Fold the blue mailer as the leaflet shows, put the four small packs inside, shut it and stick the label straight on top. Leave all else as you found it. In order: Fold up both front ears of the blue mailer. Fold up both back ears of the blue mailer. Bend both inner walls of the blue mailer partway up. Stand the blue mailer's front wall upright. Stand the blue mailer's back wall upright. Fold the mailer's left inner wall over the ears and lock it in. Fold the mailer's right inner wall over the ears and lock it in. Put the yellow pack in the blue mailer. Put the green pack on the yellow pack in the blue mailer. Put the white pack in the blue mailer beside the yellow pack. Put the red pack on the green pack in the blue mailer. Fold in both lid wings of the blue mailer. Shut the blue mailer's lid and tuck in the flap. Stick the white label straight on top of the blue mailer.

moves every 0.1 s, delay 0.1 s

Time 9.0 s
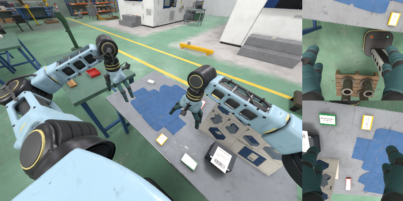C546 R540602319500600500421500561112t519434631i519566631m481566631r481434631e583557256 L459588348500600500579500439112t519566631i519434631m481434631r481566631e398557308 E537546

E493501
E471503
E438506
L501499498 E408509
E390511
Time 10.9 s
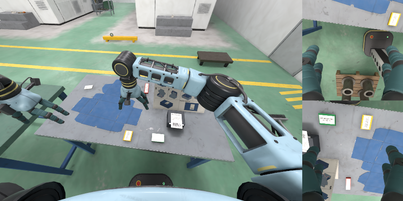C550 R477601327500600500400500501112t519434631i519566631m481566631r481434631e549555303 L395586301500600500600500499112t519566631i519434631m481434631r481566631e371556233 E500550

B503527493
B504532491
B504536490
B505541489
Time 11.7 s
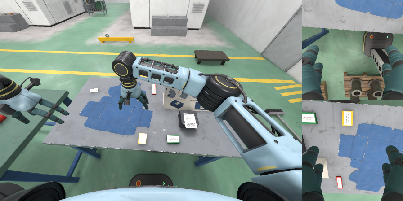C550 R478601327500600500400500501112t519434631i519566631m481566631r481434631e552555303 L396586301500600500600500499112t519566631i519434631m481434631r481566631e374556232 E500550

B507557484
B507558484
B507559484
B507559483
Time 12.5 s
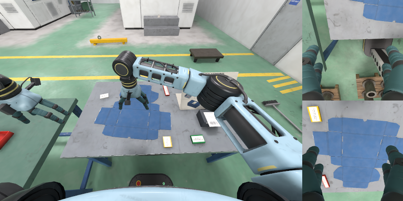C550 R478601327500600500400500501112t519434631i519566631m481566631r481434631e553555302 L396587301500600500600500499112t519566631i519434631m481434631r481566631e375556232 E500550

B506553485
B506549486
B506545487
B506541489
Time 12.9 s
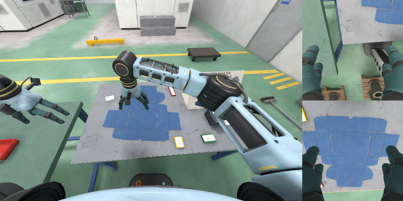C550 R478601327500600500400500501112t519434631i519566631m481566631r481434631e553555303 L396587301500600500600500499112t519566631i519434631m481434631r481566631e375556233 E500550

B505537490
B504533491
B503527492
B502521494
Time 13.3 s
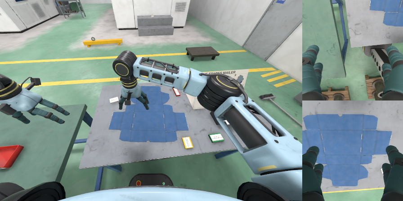C550 R478601327500600500400500501112t519434631i519566631m481566631r481434631e552555302 L396587301500600500600500499112t519566631i519434631m481434631r481566631e373556232 E500550

B501516495
B501510497
B501504499
hold
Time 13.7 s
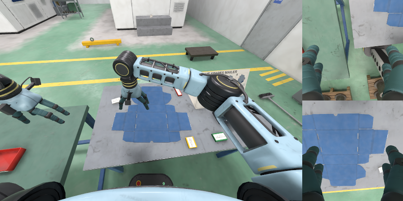C550 R478601327500600500400500501112t519434631i519566631m481566631r481434631e551555302 L397587301500600500600500499112t519566631i519434631m481434631r481566631e372556233 E500550

hold
hold
hold
hold
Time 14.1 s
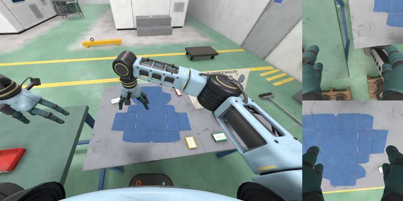C550 R478601327500600500400500501112t519434631i519566631m481566631r481434631e550555302 L396586301500600500600500499112t519566631i519434631m481434631r481566631e371556233 E500550

hold
hold
hold
L502499499
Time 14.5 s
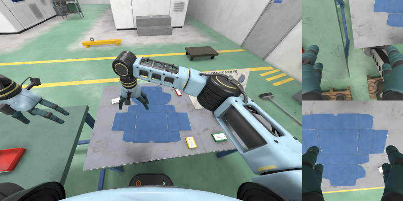C550 R478601327500600500400500501112t519434631i519566631m481566631r481434631e550555302 L396587301500600500600500499112t519566631i519434631m481434631r481566631e372556233 E500550

L504501500501499498500
L511505502501497493500
L520510505502495487500
L531514509503491480500
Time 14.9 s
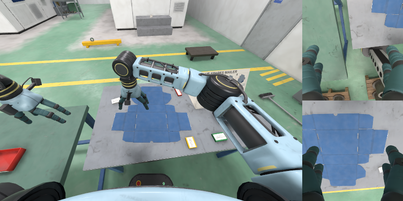C550 R478601327500600500400500501112t519434631i519566631m481566631r481434631e550555302 L398588302504600501600496501112t519566631i519434631m481434631r481566631e371556233 E500550

L541516513503487473500e501510497
L552516516502481465500e501512496
L561513520500475458500e502517496
L567508524496467450500e503520495
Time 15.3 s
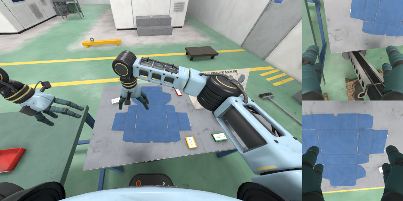C550 R478600327500600500400500501112t519434631i519566631m481566631r481434631e550555302 L411593306533594506593467515112t519566631i519434631m481434631r481566631e372558232 E500550

L569500528490460444500e504523495
L567493534482453438500e505526495
L559488541473448433500e506529496
L546488548463443428500e508532497
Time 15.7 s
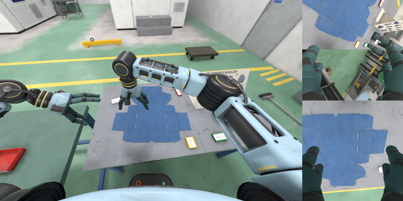C550 R478601327500600500400500501112t519434631i519566631m481566631r481434631e550555302 L434593316576562520545428553112t519566631i519434631m481434631r481566631e373564231 E500550

L529495555453441425500e509533498
L512510559444440423500
L500532559438440425500
L495554553436442430500
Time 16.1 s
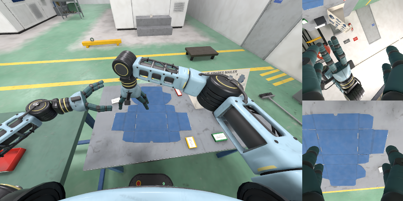C550 R478601327500600500400500501112t519434631i519566631m481566631r481434631e550555302 L444590334582513555451469581112t519566631i519434631m481434631r481566631e375574231 E500550

L496571544438445442500
L500578533444450459500e511523528
L503577522450458480500e509514537
L504573509454469499500e507506541
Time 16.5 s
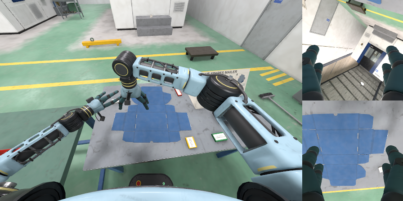C550 R478601327500600500400500501112t519434631i519566631m481566631r481434631e550555302 L441610350548518586421552532112t519566631i519434631m481434631r481566631e379584236 E500550

L504567495456480514500e505498544
L503560482457490522500e504492544
L500552470458498526500e504488542
L497544460458503528500e504486539
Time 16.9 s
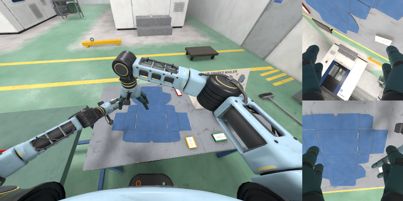C550 R478601327500600500400500501112t519434631i519566631m481566631r481434631e550555302 L442633350523561576413547489112t519566631i519434631m481434631r481566631e381585248 E500550

L493534453458508528500e505485536
L489524449460510527500e505484533
L485514449462512525500e504483528
L483506451466512522500e504484524
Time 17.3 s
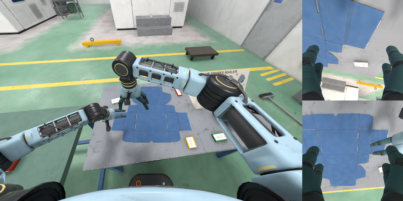C550 R478601327500600500400500501112t519434631i519566631m481566631r481434631e550555302 L439645335504591541402512482112t519566631i519434631m481434631r481566631e382581259 E500550

L482500457469511519500e504485521
L483496463474510516500e503487517
L486494470479508512500e503489514
L489494479484506509500e502492510
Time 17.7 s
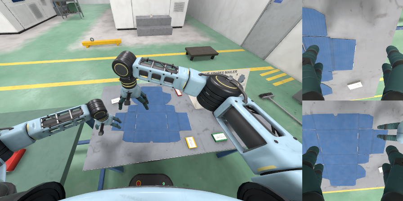C550 R478601327500600500400500501112t519434631i519566631m481566631r481434631e550555302 L432646321487599511401488494112t519566631i519434631m481434631r481566631e383575266 E500550

L493495486
L497497493495502503500
hold
hold
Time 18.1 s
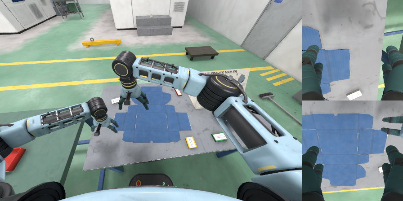C550 R478601327500600500400500501112t519434631i519566631m481566631r481434631e550555302 L430644316481598501402481500112t519566631i519434631m481434631r481566631e383573268 E500550

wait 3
L502499498
hold
hold
L502499499
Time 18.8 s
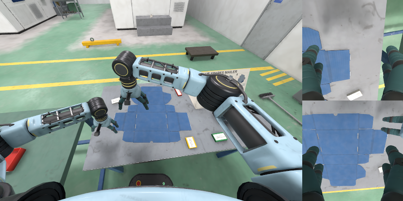C550 R478601327500600500400500501112t519434631i519566631m481566631r481434631e550555302 L430644316481598500402481501112t519566631i519434631m481434631r481566631e383573268 E500550

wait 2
L501499499
hold
R515508497500500499500
R535519495500500498500
R552529493500500497500
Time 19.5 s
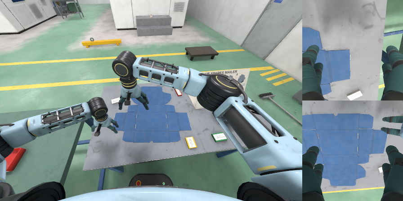C550 R478601327500600500400500501112t519434631i519566631m481566631r481434631e551556302 L430644316481598500402481501112t519566631i519434631m481434631r481566631e383573268 E500550

R562534492500500497500
R565536491500500496500
R565537490500500496500
R565538490499500496500e553512486
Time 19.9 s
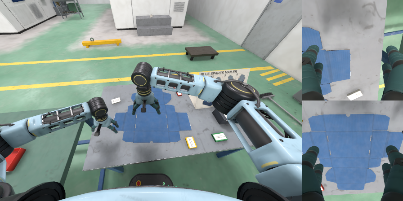C550 R495611325503600500400503501112t519434631i519566631m481566631r481434631e566561302 L430644316481598500402481501112t519566631i519434631m481434631r481566631e383573268 E500550

R565538490499500496500
R566538490499500496500
R566537490500500495500
R566537490500500495500
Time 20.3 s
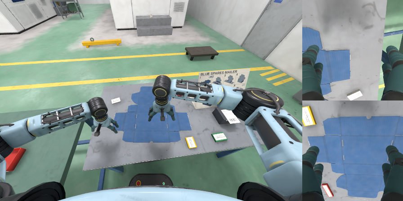C550 R516623322507600500400507501112t519434631i519566631m481566631r481434631e584565296 L430644316481598500402481501112t519566631i519434631m481434631r481566631e383573268 E500550

R565537491500500495500
R565537491
R564537491500500496500
R565537490500500496500
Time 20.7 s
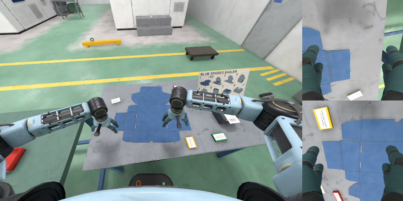C550 R536635320512599500401512501112t519434631i519566631m481566631r481434631e598568287 L430644316481598500402481501112t519566631i519434631m481434631r481566631e383573268 E500550

R565537490500500495500
R565536491500500495500e527499470
R564536491500500496500e523498472
R550528493500500497500
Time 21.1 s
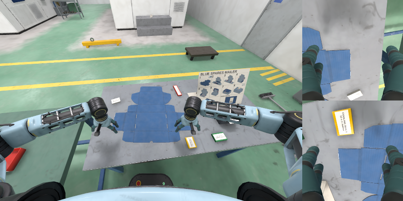C550 R557647317516599500401516501112t519434631i519566631m481566631r481434631e609569277 L430644316481598500402481501112t519566631i519434631m481434631r481566631e383573268 E500550

R531517494
hold
R505502498
R501500499500500499500
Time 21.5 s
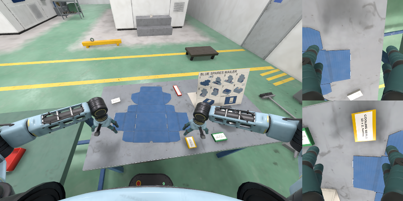C550 R569654315518598500402518501112t519434631i519566631m481566631r481434631e613569271 L430644316481598500402481501112t519566631i519434631m481434631r481566631e383573268 E500550

hold
hold
hold
hold
L499499499
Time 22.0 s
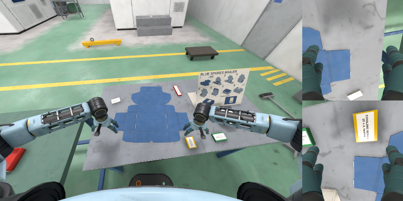C550 R570654315519598500402519500112t519434631i519566631m481566631r481434631e613569271 L430644316481598500402481501112t519566631i519434631m481434631r481566631e383573268 E500550

hold
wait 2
R499512499 L500523498
R498526499 L500546498
R497537500 L501565498499500500500
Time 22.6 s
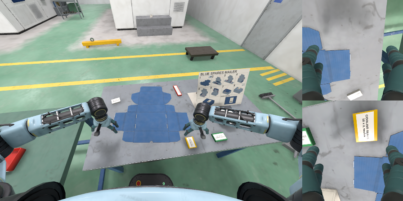C550 R570655315519598500402519501112t519434631i519566631m481566631r481434631e613569271 L430645316481598501402481500112t519566631i519434631m481434631r481566631e383574268 E500550

R497540500 L501568498
R497534500 L501556498
R497526498 L502539498
R496515498 L504521498
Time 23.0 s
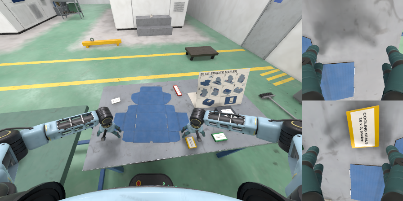C550 R569667315519598499402519500112t519434631i519566631m481566631r481434631e609574273 L430665316481598499402481501112t519566631i519434631m481434631r481566631e388582269 E500550

R493507498 L507510498
R492503499 L508503499
R492500499 L509501499
R493495500 L507496499
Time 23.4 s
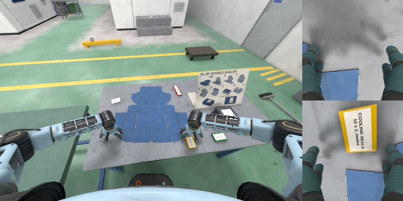C550 R567671316519598500402519501112t519434631i519566631m481566631r481434631e607577275 L432670316481598500402481501112t519566631i519434631m481435631r481566631e390584270 E500550

R494489500 L506490500
R494481500i500504499m500504499 L506482500i500497499m500496499
R492474499i500505498m500505498 L508474499i500495498m500495498
R486468498i500507497m500507497 L515467499i500493497m500493497e499490507
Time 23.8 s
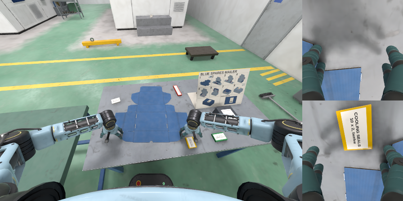C550 R565668315519598500402519500111t519434631i519562633m481562633r481434631e607576275 L433668316481598500402481500111t519566631i519438633m481439633r481566631e390584270 E500550

R477464499500500502500i500508497m500508497 L523464499500500499500i500492497m500492497
R464467499500500505500i500510496m500510496e493492512 L537468500500500495500i500490496m500490496
R451476499500500509500i500512495m500512495e487497516 L549477499500500491500i500488496m500488496
R442492499500500511500i500515494m500515494 L559492500500500488500i500485494m500484494
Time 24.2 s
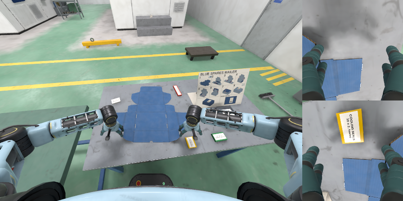C550 R560658316518598500402518501108t519434631i519558634m481558634r481434631e608573276 L438658316481598500402481500107t519566631i519443634m481443634r481566631e390581273 E500550

R438509499500500512500i500519493m500519493 L563508500500500488500i500479492m500479492
R443529500499500510500i500520492m500520492 L560529500499500490500i500475491m500475490
R452538502499500507500i500508497m500508496 L551542500499500494500i500486494m500486493
R460539501500499505500i500501500m500501500 L541541500500500496500i500497499m500497499
